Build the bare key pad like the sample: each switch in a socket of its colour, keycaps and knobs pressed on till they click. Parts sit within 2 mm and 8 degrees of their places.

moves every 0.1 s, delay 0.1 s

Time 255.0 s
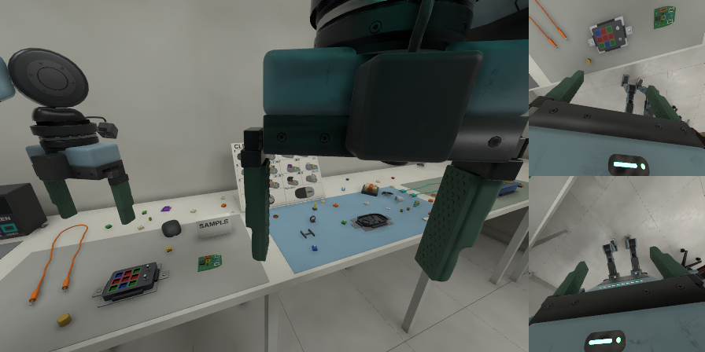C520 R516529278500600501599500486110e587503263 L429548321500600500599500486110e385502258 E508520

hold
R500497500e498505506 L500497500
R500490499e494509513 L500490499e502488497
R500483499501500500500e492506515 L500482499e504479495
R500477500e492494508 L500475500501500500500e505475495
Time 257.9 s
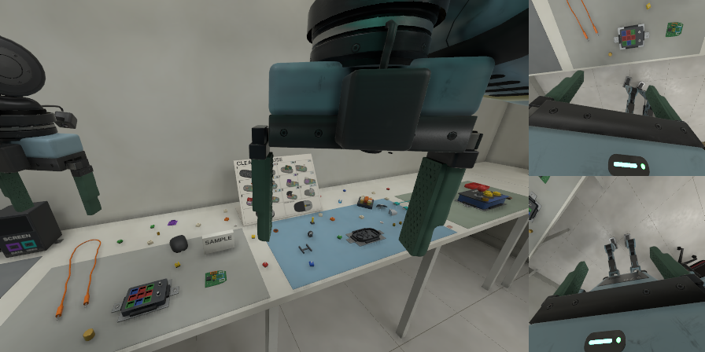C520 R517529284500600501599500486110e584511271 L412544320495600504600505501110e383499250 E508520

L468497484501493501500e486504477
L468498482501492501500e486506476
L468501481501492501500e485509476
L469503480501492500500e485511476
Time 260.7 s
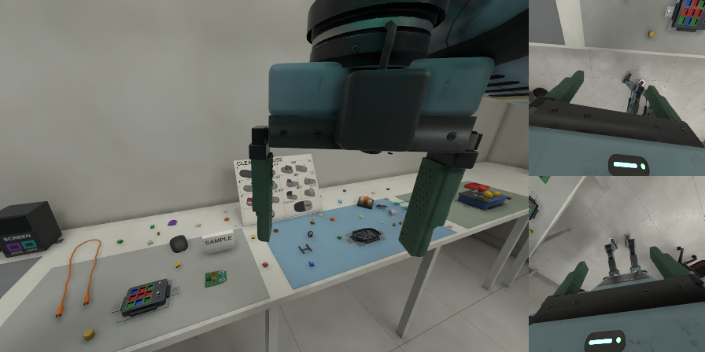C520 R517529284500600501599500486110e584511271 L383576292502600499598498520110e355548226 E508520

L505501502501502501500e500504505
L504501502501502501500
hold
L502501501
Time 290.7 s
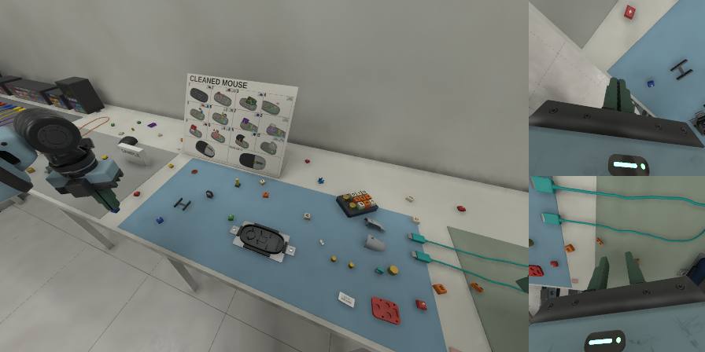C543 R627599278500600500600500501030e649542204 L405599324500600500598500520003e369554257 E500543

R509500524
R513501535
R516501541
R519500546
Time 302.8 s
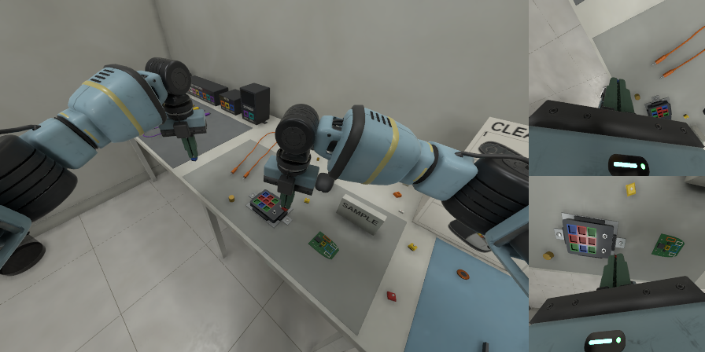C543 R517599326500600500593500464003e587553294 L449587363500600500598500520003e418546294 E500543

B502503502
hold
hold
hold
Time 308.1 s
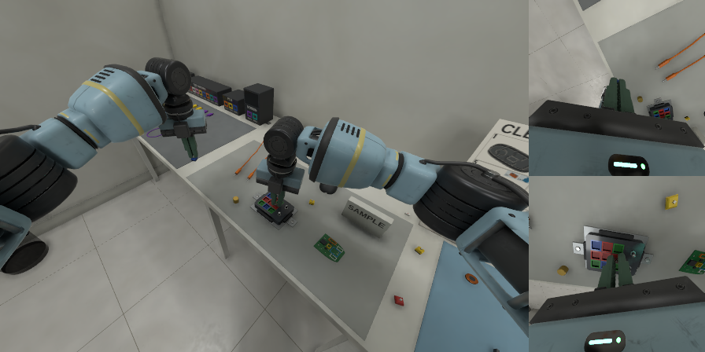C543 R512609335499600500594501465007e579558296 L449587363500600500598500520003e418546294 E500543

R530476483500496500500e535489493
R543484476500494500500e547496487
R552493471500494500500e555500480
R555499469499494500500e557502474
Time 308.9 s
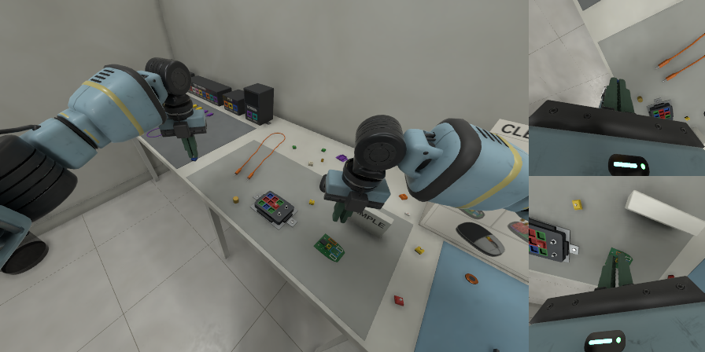C543 R551599314499600501598501481007e617553280 L449587363500600500598500520003e418546294 E500543

R556501469499494500500e543496451
R557501473500493499500e538495448
R560500481500493499500e533491447
R558500492500494499500
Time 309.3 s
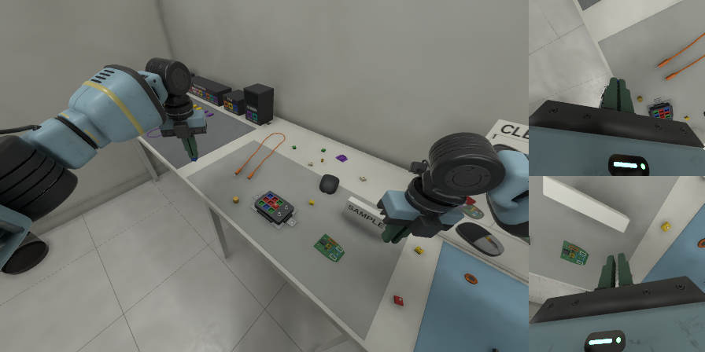C543 R572599303499600501599501489007e636552258 L449587363500600500598500520003e418546294 E500543

R551500503500494500500
R541500508500494500500
R531501509500495499500
R519500506
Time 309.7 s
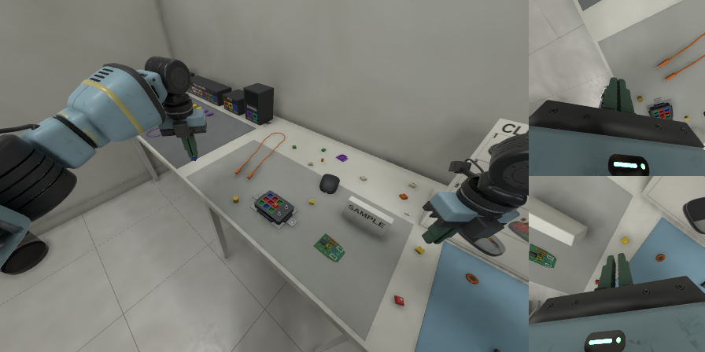C543 R595599302499600501600501499007e645549242 L449586363500600500598500520003e417546294 E500543

R508500503
hold
R500500500
hold
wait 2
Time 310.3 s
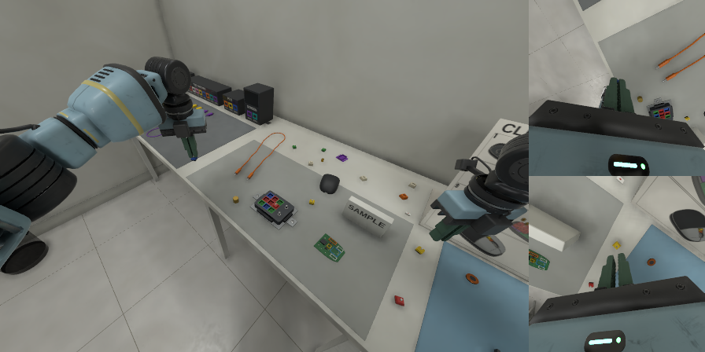C543 R600599304500600500600500501007e645548240 L449586363500600500598500520003e418546294 E500543

B499498497
B497494489
B493489477
B490483465
B486477454
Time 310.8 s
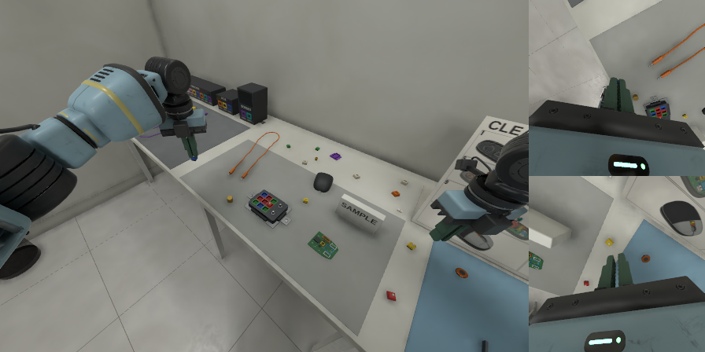C543 R600599303500600500600500501007e646548240 L449587363500600500598500520003e418546293 E500543

B484473446
B482470440
B480468434
B479467431
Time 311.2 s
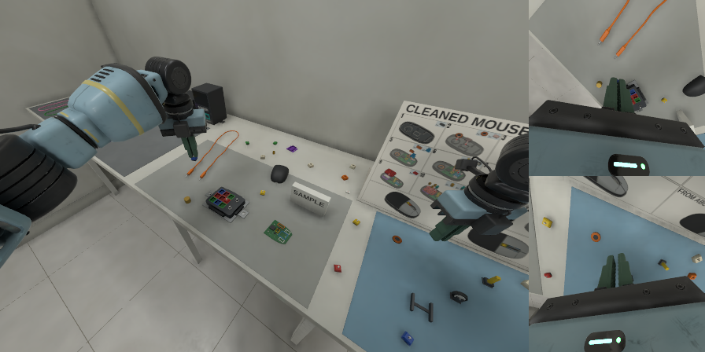C543 R600599304500600500600500501007e645548240 L449586363500600500598500520003e418546294 E500543

B479467432
B480468434
B481470438
B483473445
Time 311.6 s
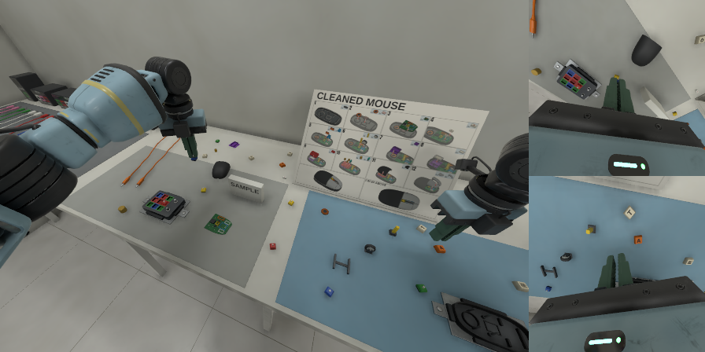C543 R600599304500600501600500501007e648548236 L449586363500600500598500520003e422546295 E500543

B486477453
B489482463
B493487474
B497493487
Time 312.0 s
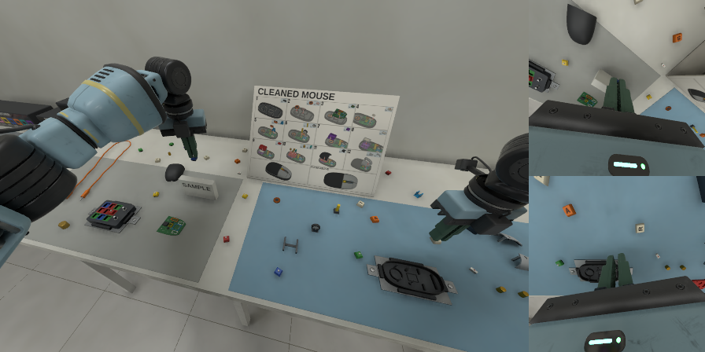C543 R600599304499600501600501501007e645548241 L449586363500600500598500520003e417546294 E500543

hold
hold
hold
hold
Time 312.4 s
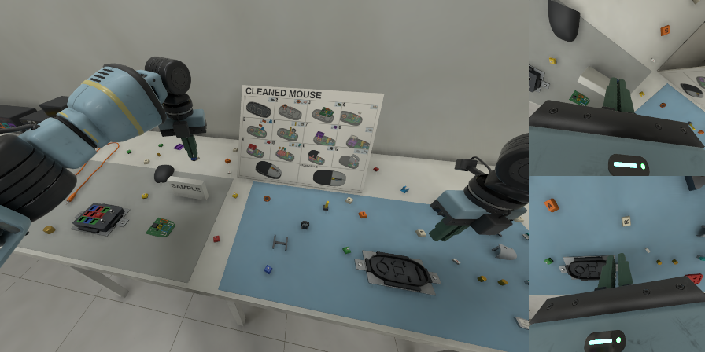C543 R600599304500600500600500501007e645548240 L449586363500600500598500520003e418546294 E500543

hold
R509499509 L488502493
R519497520 L474505486
R527495528 L461507479
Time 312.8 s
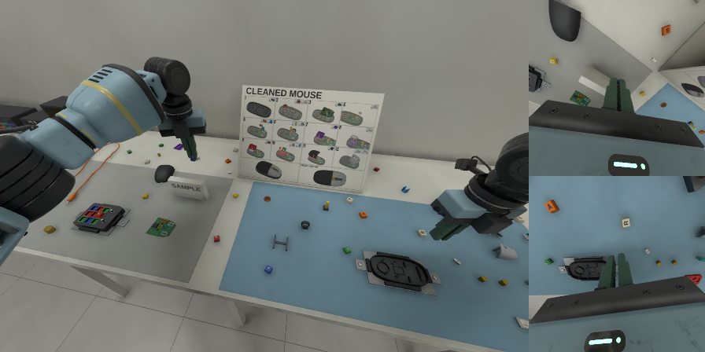C543 R600599304500600500600500501007e645549241 L449586362500600500598500519003e415546293 E500543

R534494533 L455509474
R539494538 L450510471
R541494541 L447510470e452506468
R542494542 L445510469499499500500e454502464
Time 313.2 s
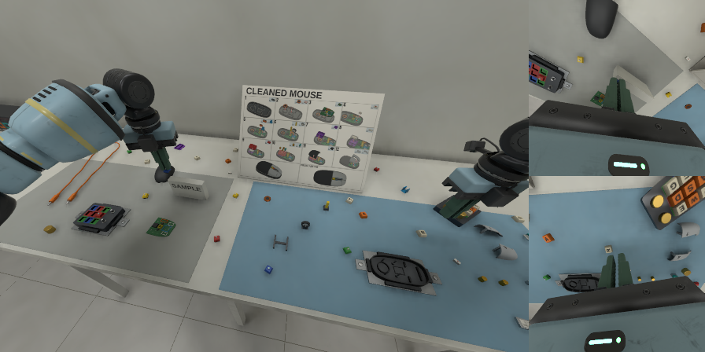C543 R613597317499600500600501501007e643549247 L431590352500600501598500520003e395552283 E500543

R541494541 L445510469
R537495537 L445510469
R532496532 L446510470
R525497525 L451509472
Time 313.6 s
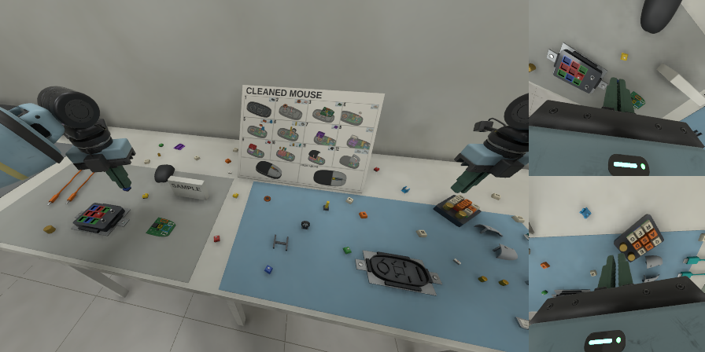C543 R633594337499600499600501501007e636549260 L404594337500600500598500521003e376553266 E500543

R518497518 L459507476
R510499510501500499500 L469505482500499500500
L477504487
L488502493
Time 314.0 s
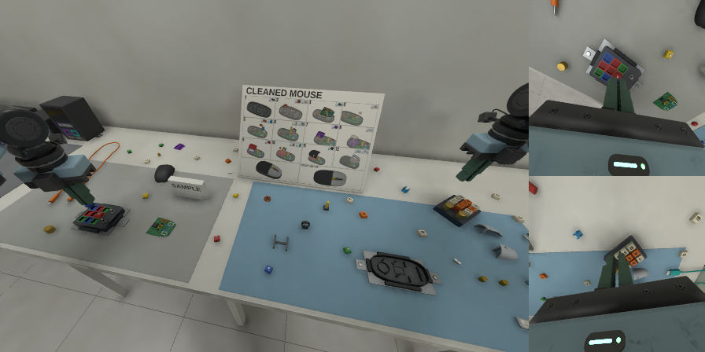C543 R641592344499600500600501501007e629547269 L386598326500600500598500521003e367553252 E500543

hold
hold
L500500501
hold
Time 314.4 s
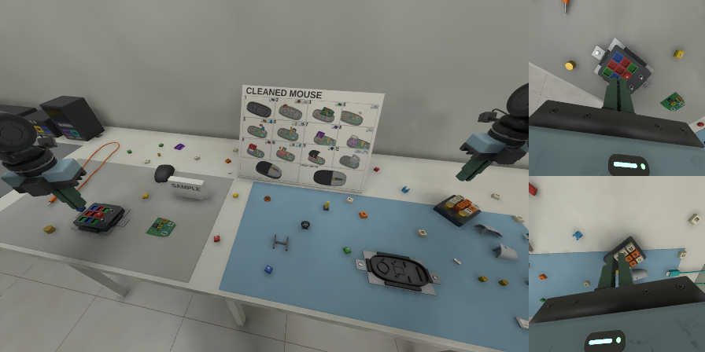C543 R641593345500600500600500501007e629547269 L383598325500600500598500521003e365553250 E500543

hold
hold
L500512497
L499522494
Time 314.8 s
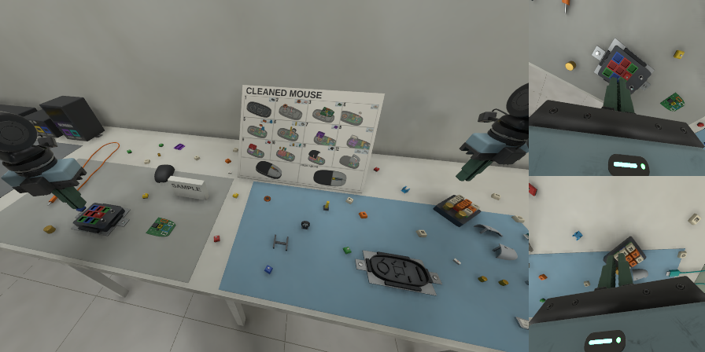C543 R641593345500600500600500501007e629547269 L383599325500600500598500521003e365553250 E500543

L499520495
L500513498
hold
L500502500
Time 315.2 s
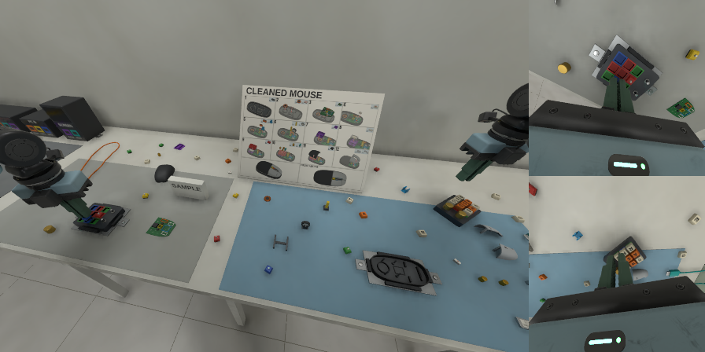C543 R641592345500600500600500501007e629547269 L383606323500600500598500521003e365555248 E500543

hold
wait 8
L500500499501500500500
L500502499
L500504500
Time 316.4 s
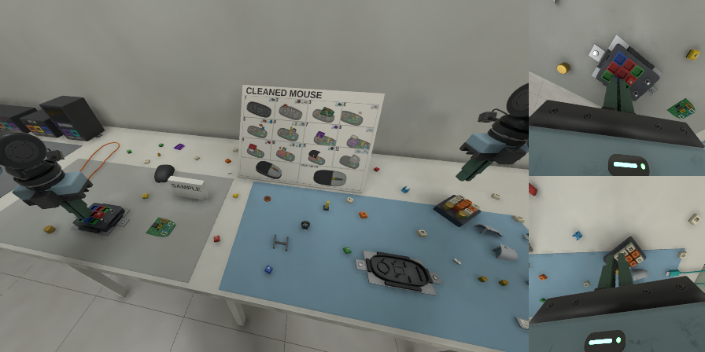C543 R641593345500600500600500501007e629547269 L383607323500600501598500521003e364555248 E500543

L500503500
hold
hold
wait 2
L500502500
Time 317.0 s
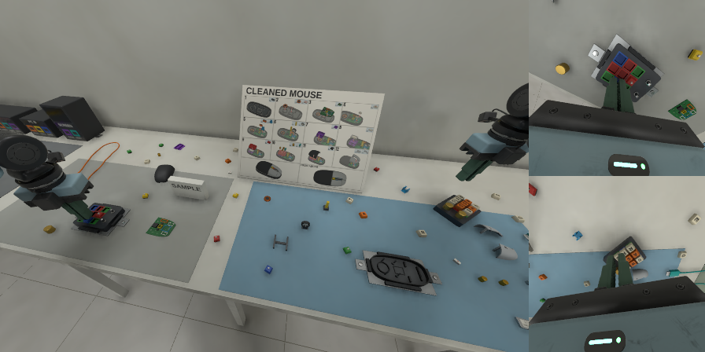C543 R641593345500600500600500501007e629547269 L383608323500600501598500521003e364555247 E500543

L500504500
hold
hold
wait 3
R486500499500500500523e503499497 L500502500500500500510
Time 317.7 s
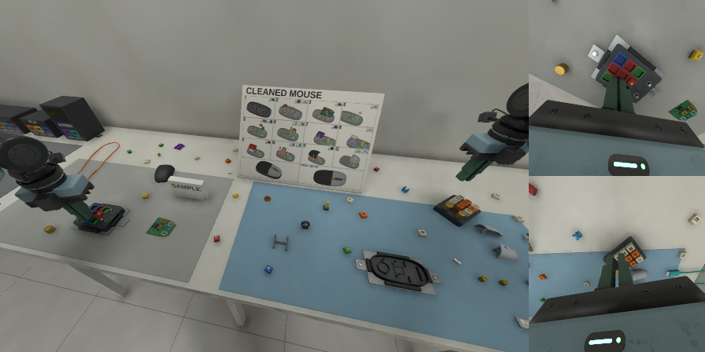C543 R641593345500600500600500501007e629547269 L382608323500600501598500521003e364555247 E500543

R470500498e505499494 L500502500500500500506
R457501497e504502495
R448502496e502504497
R441502495e499505501
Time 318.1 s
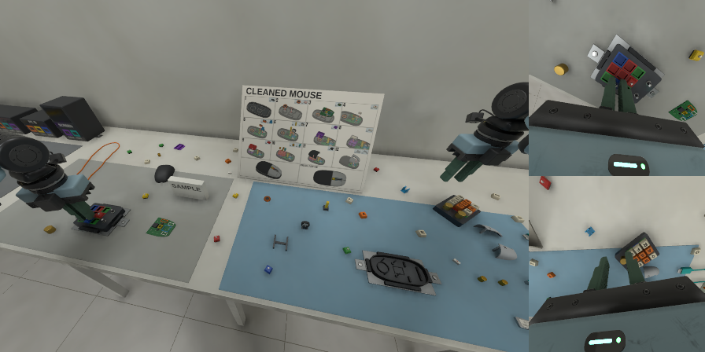C543 R630593344500600500600500501030e631548267 L383609323500600501598500521007e364556247 E500543

R438503495e495504506 L500499500
R436502496e491504510 L504490499
R435502495499500501500e487503515 L509479497
R436502495e484503517 L515469495e499489501
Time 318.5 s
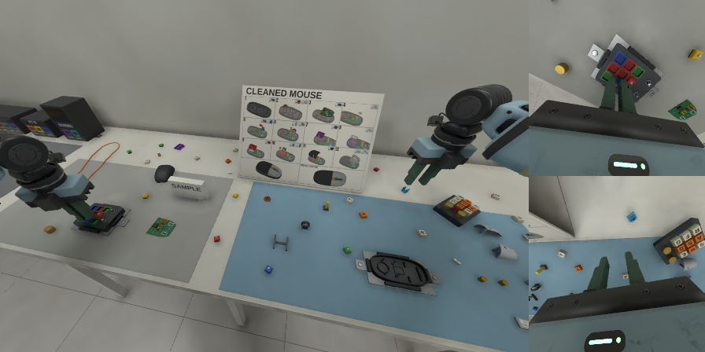C543 R603594342500600501600500501030e629549269 L383607323500600501598500521007e364555247 E500543

R437502495e480504520 L520465493500500500523
R436502495e477504521 L523467492499499500500
R436503495e474503522 L524472492499497499500
R436503496e470502523 L520479494499497499500
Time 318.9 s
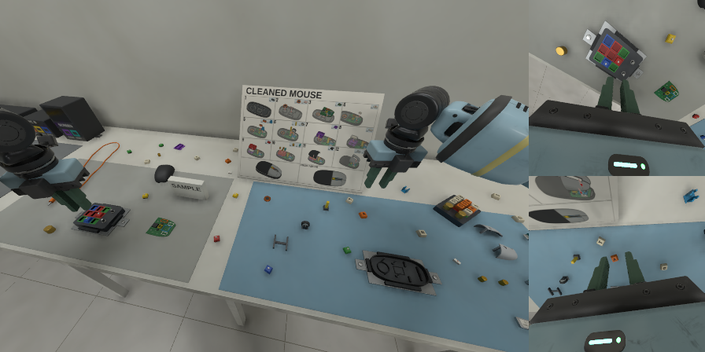C543 R578595340500600500600500501030e620551277 L390595320499600501598500522014e364551248 E500543

R436502496 L515485495499498500500
R436502495 L508492498
R437503495 L502497500500499500500
R437502495499500501500
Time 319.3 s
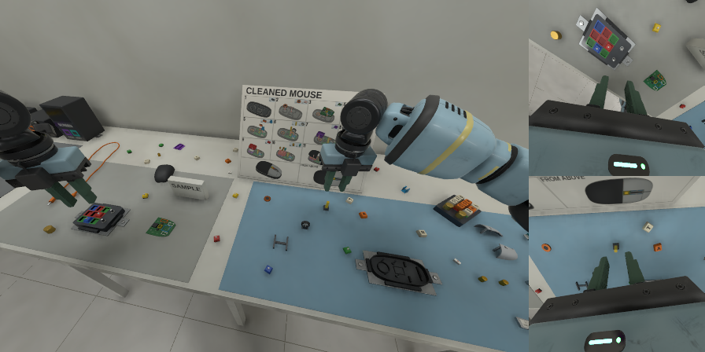C543 R550596338500600501600500501030e605552288 L398586318499600500597500525030e365549250 E500543

R437502495e454499517
R437502495e451497515 L500501499
R438502496e449498512
R443503496e451500508
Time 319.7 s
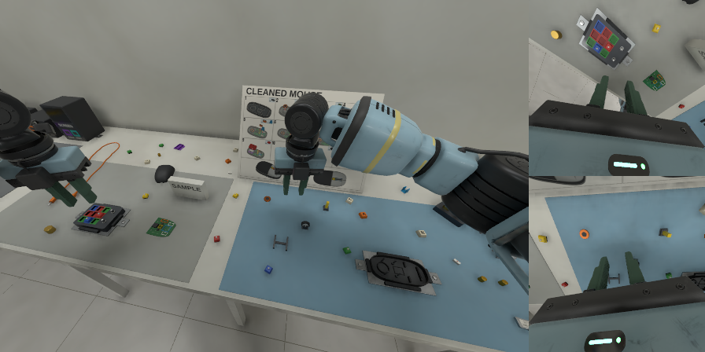C543 R519597335500600500600500501030e585552295 L398586318500600500597500526030e365549250 E500543

R452502497e458499504
R463502497
R473501498
R486500499
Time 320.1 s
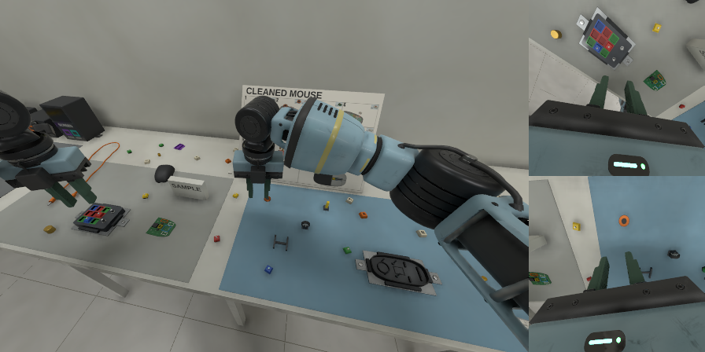C543 R499598333500600500600500501030e566552297 L398586317500600500597500526030e365549250 E500543

hold
hold
hold
hold
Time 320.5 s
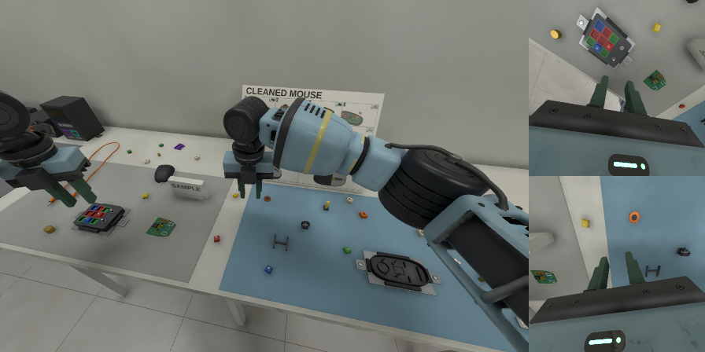C543 R493598333500600500600500501030e562552297 L398586317500600500597500526030e365549250 E500543

hold
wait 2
B501498495
B502494486
B503489476
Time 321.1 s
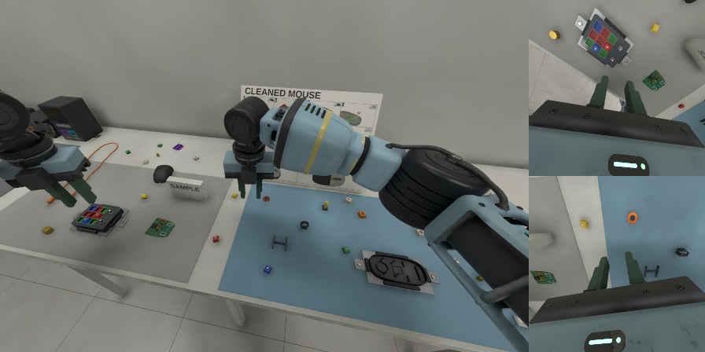C543 R494598333500600500600500501030e562552298 L398586318500600500597500526030e365549249 E500543

B504484466
B505479456
B506476448
B507473441
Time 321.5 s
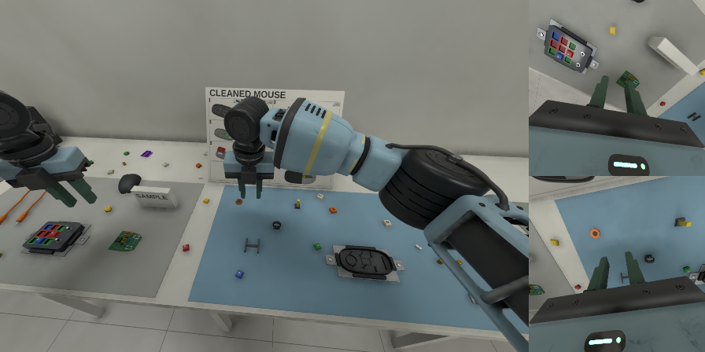C543 R494598333500600500600500501030e559552298 L398586318500600500597500526030e363549247 E500543

B507469435
B508467430
B508465425
B508464423
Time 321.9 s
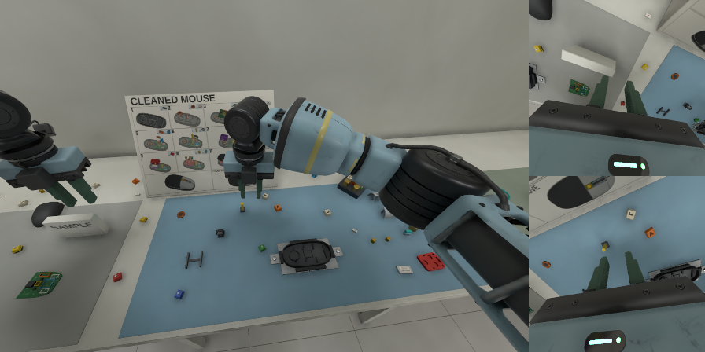C543 R494598333499600500600501501030e558552298 L398586317500600500597500526030e362549246 E500543

B508463421
B508463421
B508463422
B508465424
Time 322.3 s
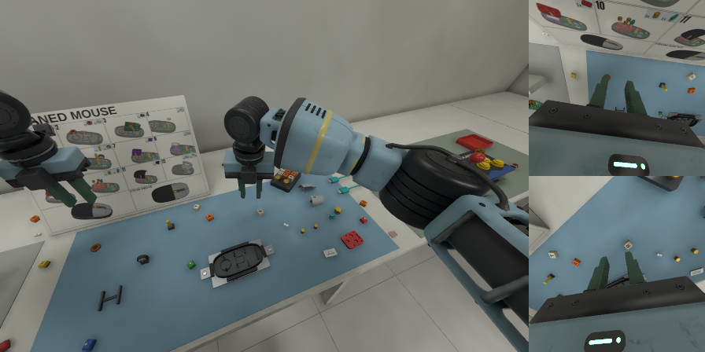C543 R494598333499600500600501501030e562552297 L398586317500600500597500526030e365549250 E500543

B507467428
B507469433
B507471440
B506475447
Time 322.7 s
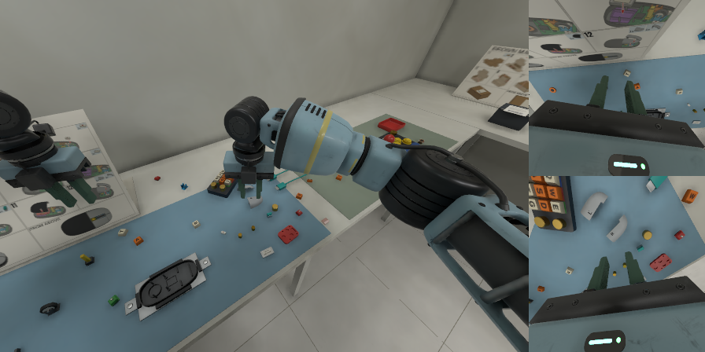C543 R493598333499600500600501501030e558552298 L398586317500600500597500526030e362549246 E500543

B505479455
B504484464
B503488473
L499500500 B502492483
